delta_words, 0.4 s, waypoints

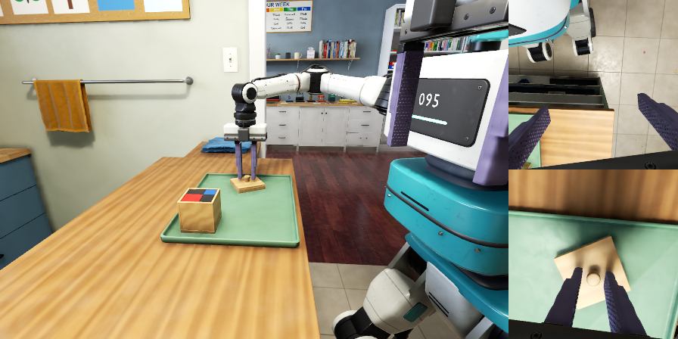R -27 305 816, 1 100 0, 99 -1 -15, 32. L 203 82 291, 0 100 0, 10 0 -100, 128. Base. Camera 350, 0 33 94, 100 1 0

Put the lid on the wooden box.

R down 7 tipaway 0 L right 0 B500500500
